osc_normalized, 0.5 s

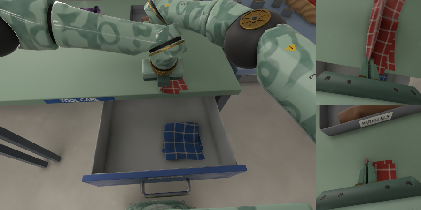R 759 -39 889, 55 -2 -84, -2 -100 2, 3. L 526 -35 888, 36 -1 -93, -1 -100 0, 3. Base. Head -3 56. Camera 176 -4 1269, 56 -3 -83, -5 -100 0

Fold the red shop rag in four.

[-0.019, 0.159, 0.015, -0.001, -0.052, 0.002, 0.99, -0.001, 0.164, 0.006, -0.002, -0.050, 0.009, 1.00, 0.000, 0.000, 0.000, 0.000, 0.000]
